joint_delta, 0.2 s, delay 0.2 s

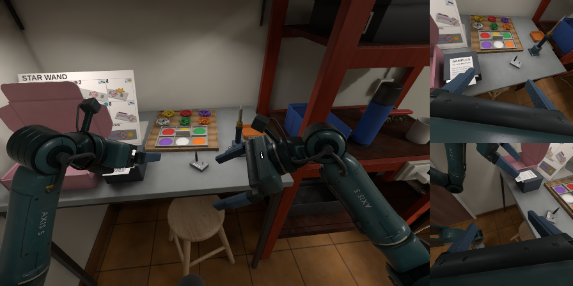R joints 28 31 -21 126 -102 80 -29, 393 -52 1007, 17 81 -56, 99 -14 9, 110. L joints 27 17 -12 127 -151 96 7, 503 150 1012, 70 -32 -64, -42 -91 0, 110. Torso joints 387. Base. Head -6 38. Camera 115 -9 1327, 78 -8 -62, -11 -99 0

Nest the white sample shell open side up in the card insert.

R503497496497497501501500 L499502502497503496499500 B508506512
